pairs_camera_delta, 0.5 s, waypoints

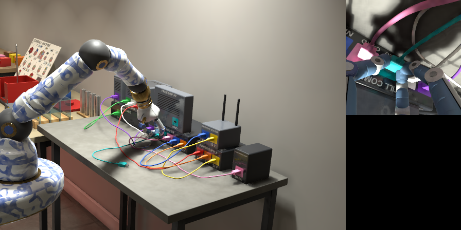R -69 73 1909, 25 77 59, -71 -26 65, 9, tips 0 -28 145, 2 2 145, -7 2 148. Base. Camera 653, 6 -96 -28

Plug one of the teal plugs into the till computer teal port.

position x=+11 y=-1 z=+8 rotation rx=+1.3 ry=-2.0 rz=-0.4 grip=+38 thumb thumb_x=+0 thumb_y=+36 thumb_z=-21 index index_x=-39 index_y=-24 index_z=-50 middle middle_x=+45 middle_y=-23 middle_z=-56 | base forward=+0 left=+0 turn_left=+0.0
